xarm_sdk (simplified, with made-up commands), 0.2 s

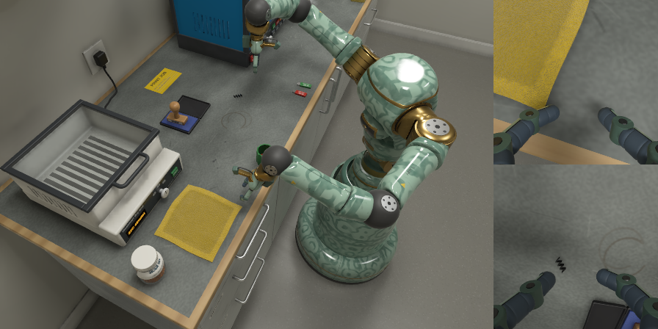R 401 -233 1000, 0 0 -100, 44 90 0, 26, tips 0 -19 96, 0 18 96. L 558 108 891, 37 -26 -89, -48 -87 5, 24, tips 0 20 96, 0 -16 96. Camera 699 569 1629, -19 -58 -79, -95 32 -1
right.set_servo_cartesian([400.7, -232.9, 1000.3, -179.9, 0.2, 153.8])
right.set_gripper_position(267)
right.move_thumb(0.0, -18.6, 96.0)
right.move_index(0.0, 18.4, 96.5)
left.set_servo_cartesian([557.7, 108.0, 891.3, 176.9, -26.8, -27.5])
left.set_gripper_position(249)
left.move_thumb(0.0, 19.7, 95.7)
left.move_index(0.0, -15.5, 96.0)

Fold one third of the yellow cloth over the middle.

right.set_servo_cartesian([399.5, -241.2, 1000.4, -179.7, 0.3, 153.7])
right.set_gripper_position(266)
right.move_thumb(0.0, -18.4, 96.0)
right.move_index(0.0, 18.6, 96.4)
left.set_servo_cartesian([594.2, 94.1, 885.8, 178.2, -32.1, -33.7])
left.set_gripper_position(162)
left.move_thumb(0.0, 13.7, 94.7)
left.move_index(0.0, -8.5, 94.0)
